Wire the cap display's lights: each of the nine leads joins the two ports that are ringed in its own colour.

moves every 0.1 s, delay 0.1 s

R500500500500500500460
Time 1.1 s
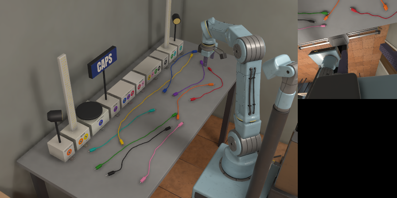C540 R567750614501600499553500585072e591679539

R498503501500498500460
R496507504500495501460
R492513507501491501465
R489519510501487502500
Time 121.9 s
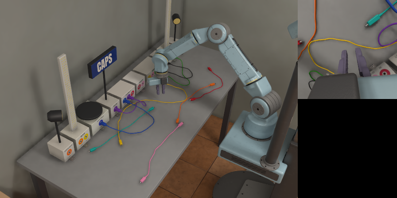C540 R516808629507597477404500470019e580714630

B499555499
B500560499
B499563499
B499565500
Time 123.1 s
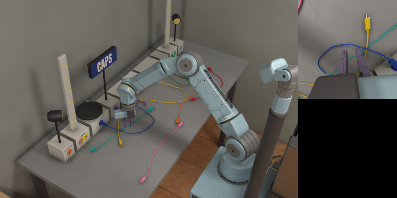C540 R475809563507597477404500471019e539714564

B499531500
B500523499
B500514499
hold
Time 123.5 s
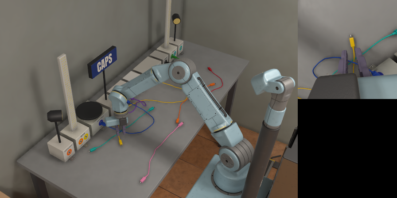C540 R467809551507597477404500471019e531714551

hold
hold
hold
hold
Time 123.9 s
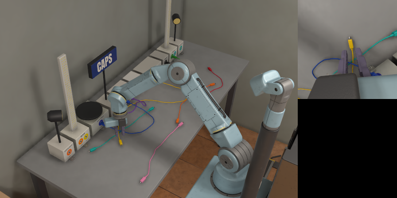C540 R467809551507597477404500471019e531714551

hold
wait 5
R500508500501500500503
R500517500501499500500
R500523500501498500500
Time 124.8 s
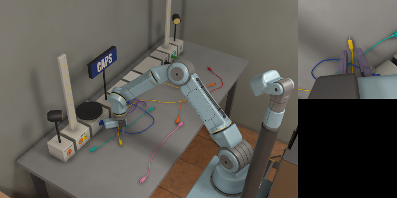C540 R467811550507597478404500471022e530715551

R500524500
R500520499
R500514500
R500507500
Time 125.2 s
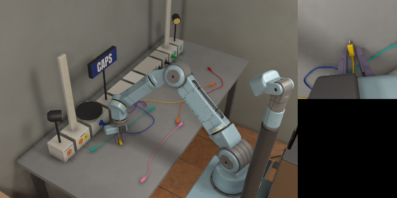C540 R467820550507597478405500470022e527719553

hold
hold
hold
R500499500501500500478
hold
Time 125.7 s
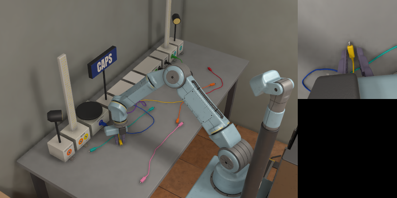C540 R467821550507598479405500470021e527720553

hold
hold
hold
R500501500
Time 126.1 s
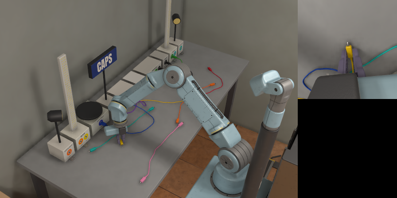C540 R467821550507598479405500470012e527720553

hold
hold
R499492499500501500500
R497485498500504500500
R496487498500510500500
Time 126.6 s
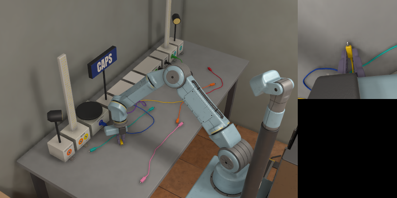C540 R467820550507598479405500470011e527719552

R494494498499515500500
R494497498499517500500
R494497498500518501500
R493497497500519501500
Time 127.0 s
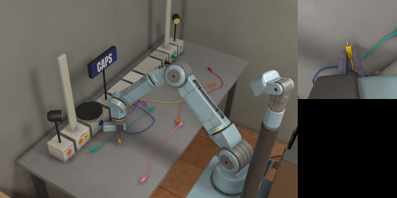C540 R464816549503597478401500489011e527717551

R493497497500519500500
R493497498500519500500
R493497498500519500500
R494497498500518500500
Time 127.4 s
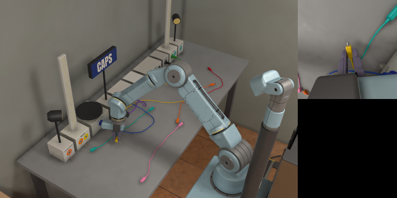C540 R461815548495597478402500522011e527714547

R494497498500518500500
R493496498500519500500
R493497498500519500500
R494497498500519501500
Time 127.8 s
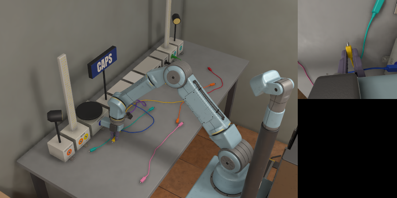C540 R458813547489598481413500549012e526712543

R494497498500518501500
R493497498499518500500
R493497498499519500500
R494497498500519500500
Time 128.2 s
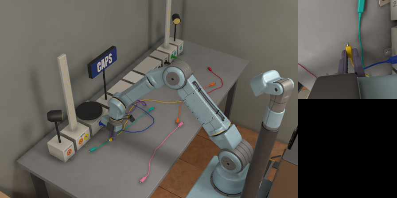C540 R455812547484597484430500571012e525710539

R494497498500518500500
R493497499500518500500
R494497499500519500500
R494497498500519500500
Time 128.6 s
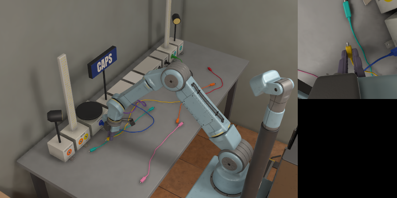C540 R453811546480597488450500586012e524709535

R494497498500518500500
R494497498500518500500
R494497498500519501500
R494497499500519500500
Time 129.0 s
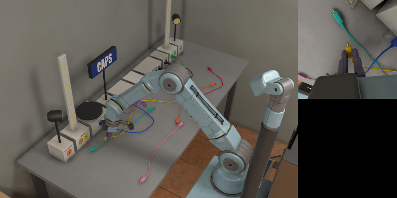C540 R450810545477597495476500597012e521707528

R494497499500518500500
R494497498500518500500
R494497498500519500500
R494497498500519500500
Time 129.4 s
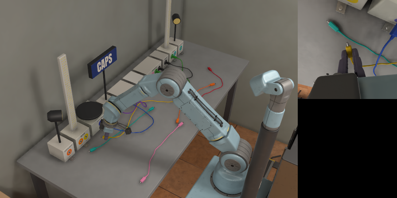C540 R448808545476597501504500600012e519707521

R494498498500519500500
R494497498500519500500
R493498499500518500500
R488502499500517500500
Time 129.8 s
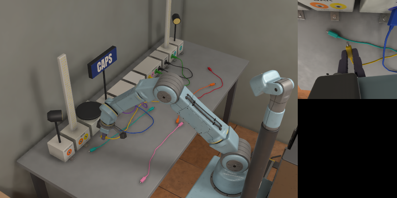C540 R445807544478597508533500594012e515707513

R481507498500515500500
R475513499500509500500
R473515502
R478511505
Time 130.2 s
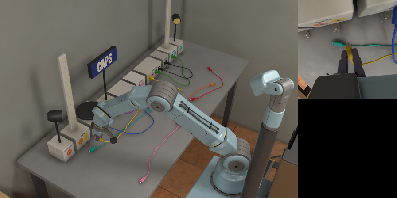C540 R437810543480597513552499585012e508714507

R485504505
R493500503
hold
hold
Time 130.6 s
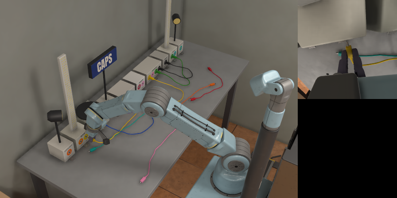C540 R430813545480597513552500585012e504720509

hold
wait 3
R499500500500501501500
R498500501
R497501502501500501500
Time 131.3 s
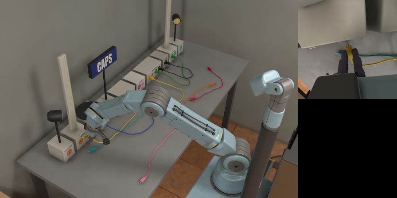C540 R430813545479597513553500585012e504720509

R497501502501500501500
R497500501
R497500502500500501500
R497500502
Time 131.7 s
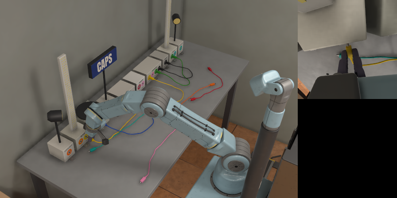C540 R429813546478597514553500585012e503721509

R497500502
R496500502
R496500502
R496500502
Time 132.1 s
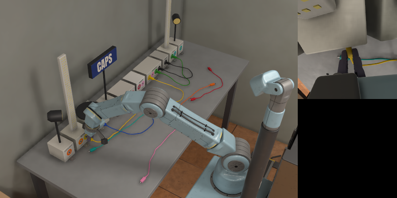C540 R428813547478597514553500585012e503722510

R496499503
R494500504
R493500505
R493500504
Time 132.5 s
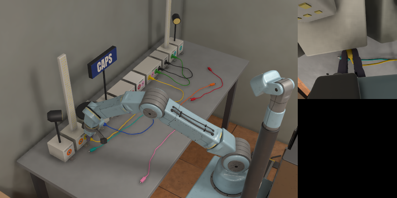C540 R427813547479597513553500585012e502723510

R492500505
R491500505
R490500506
R489500506
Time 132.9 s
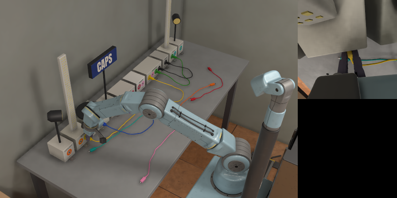C540 R427813547480597513553500585012e502724511

R490500506
hold
hold
R497500502501499501500
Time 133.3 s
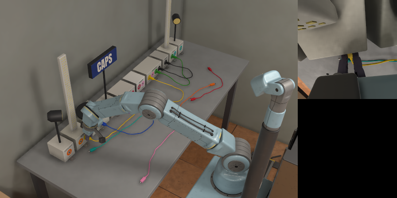C540 R426813548480597513553500585011e501725511

R500500500500500500500
R501500499
hold
hold
R500500500
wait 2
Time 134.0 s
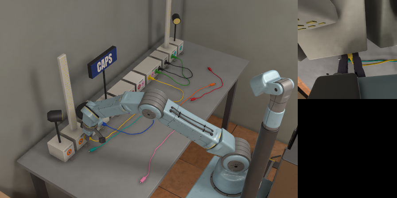C540 R426813548480597513553500585011e501725511

hold
R500500500500500500510
R500500500500500500507
hold
hold
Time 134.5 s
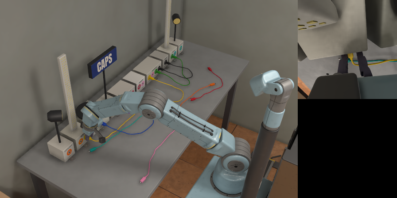C540 R426813548480597513553500585019e501725511

hold
hold
R504492497500498500500
R508485494500496500500
R513481491500491500500
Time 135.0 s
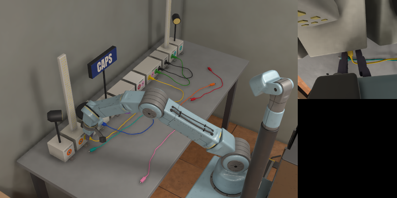C540 R427811547479597512552500586019e502723511

R517484491500486500500
R524487497501483500500
R531491504501482500500
R535497510500482500500
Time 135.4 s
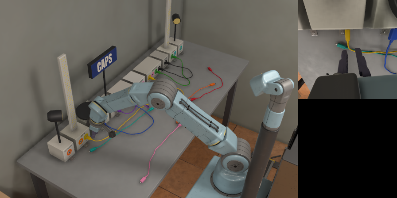C540 R436804545477597508532499595019e510713512

R538500515500482500500
R539502517500482500500
R539502517500482500500
R539502518500482499500
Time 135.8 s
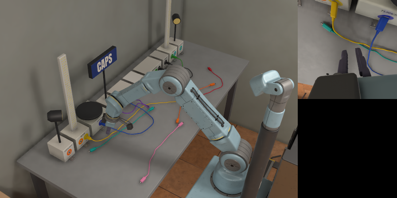C540 R452804551475597502505500600019e522705522

R539502517500482499500
R540502517500482500500
R540501518500482500500
R539502517500482500500
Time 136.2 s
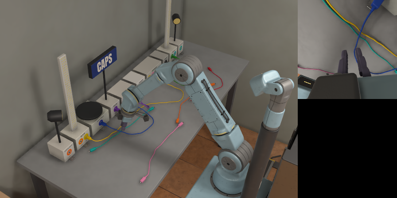C540 R470805559476597495478499598019e534700534

R539503517500482500500
R539502518500482500500
R540501518500482499500
R540502517500482499500
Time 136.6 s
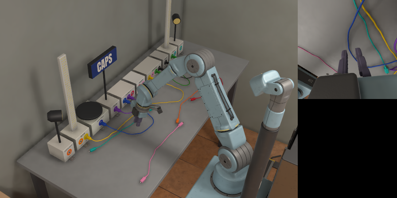C540 R489806567479597488449500586019e550698546

R539502517500481500500
R540503517500481500500
R540502517500482500500
R540502517500482500500
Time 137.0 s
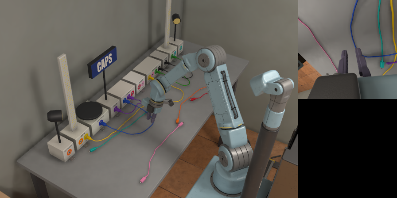C540 R506807574483597483427499568019e562698553

R540503518500482499500
R539504517500482499500
R537504517500482500500
R535505516500482500500
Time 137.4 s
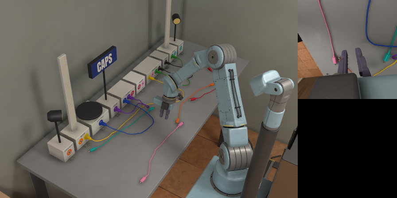C540 R523808582488597479411500546019e573699558

R532507514500483500500
R526507511500486500500
R522506509500488500500
R515504507500492499500
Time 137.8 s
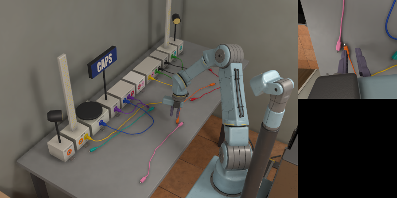C540 R534810586493597477404499527019e579701561

R510503505500495499500
R504502502500497500500
hold
hold
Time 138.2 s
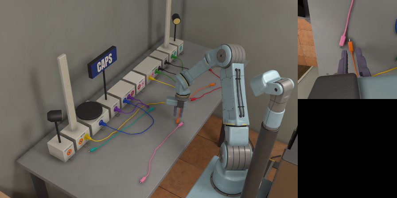C540 R538812588495597476402500520019e581702563

hold
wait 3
R501506500500501500503
R501512501
R500517501500502500500e493507507
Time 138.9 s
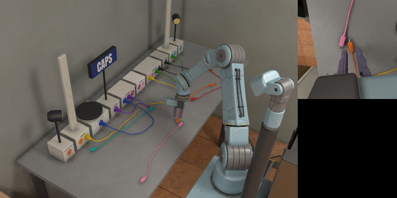C540 R538813588495597476402500521022e581702563

R500518501e493508508
R500515501
R501510501
R500505500
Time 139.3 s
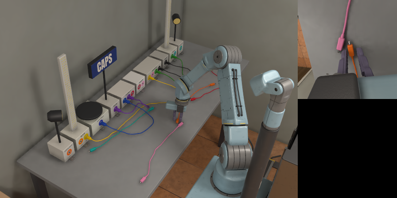C540 R538821588494597476403500522022e579707567

hold
hold
hold
R500500500501501500478
hold
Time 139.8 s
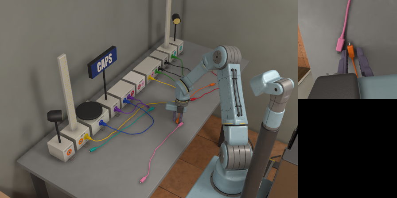C540 R538821588494597476403500523021e579707567

R500500500500500500500
hold
hold
hold
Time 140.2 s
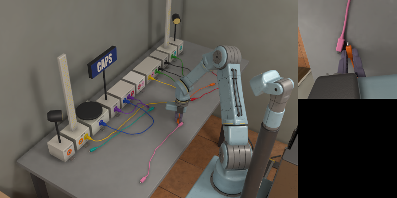C540 R538821588494597477403500523012e579707567

hold
hold
R497491498500501500500
R493482495500503500500
R485478490500509500500
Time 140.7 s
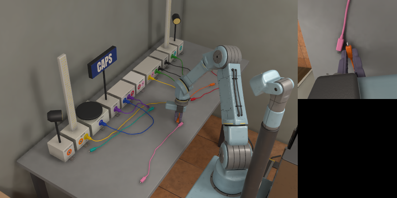C540 R537817587494597477403499525011e579704565

R478480486499514500500
R473481483499517500500
R469482481500518500500
R467486480500518500500
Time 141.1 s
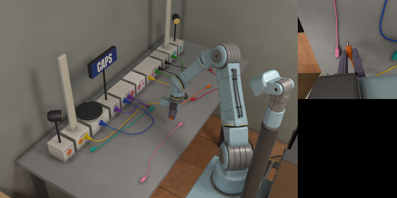C540 R527810582489597478410500544011e575700559

R465490479500518500500
R464495478500518500500
R462498476500518501500
R462499476500518501500
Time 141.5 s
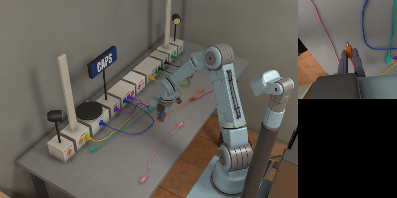C540 R512806572484597482426500567011e567696552

R462500476500519500500
R461500476500519500500
R461500476500518500500
R462500477500518500500
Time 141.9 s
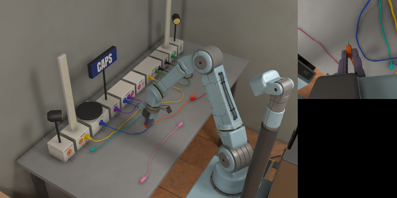C540 R493806561479597488451500587011e552695542

R461500476500519501500
R461500476500519501500
R462500476500518500500
R461500476500518500500
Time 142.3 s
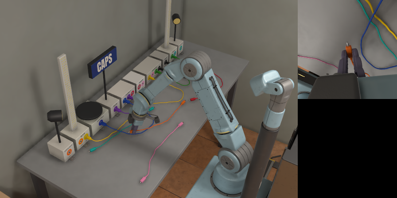C540 R478806552476597494473500596012e542695535

R461500476500519500500
R462500476500519500500
R462500476500518500500
R462500476500518500500
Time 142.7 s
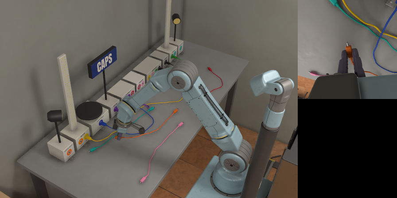C540 R459806540476597502504499600012e526699518

R462500476499519500500
R462501476499519500500
R462501476500518500500
R461501475500518500500
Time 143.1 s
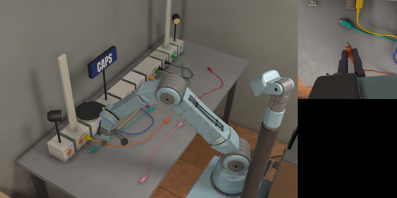C540 R445806531477597507529500596012e517704507

R461502476500517501500
R461507480500514501500
R461511484500510500500
R464513489500505500500
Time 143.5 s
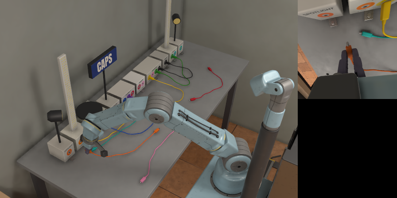C540 R428808521479597512550500586012e507715495

R470513495
R478508501
R486504504
R494501503
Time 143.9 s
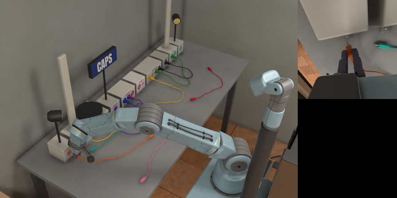C540 R416813520480597513553500585012e498728493

hold
hold
R500499500
hold
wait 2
